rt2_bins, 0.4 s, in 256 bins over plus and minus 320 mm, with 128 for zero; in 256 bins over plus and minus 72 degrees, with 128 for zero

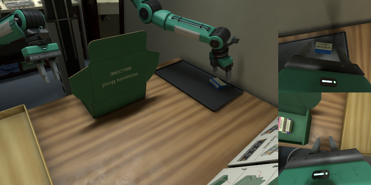R 455 -210 911, 47 0 -88, 31 -94 17, 30. L 716 510 830, 13 38 -91, 95 -32 0, 90. Base. Camera 1086 -279 1279, -64 48 -61, 58 81 4

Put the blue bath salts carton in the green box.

0 128 128 128 128 128 128 184 127 126 118 128 128 131 47 128 128 128
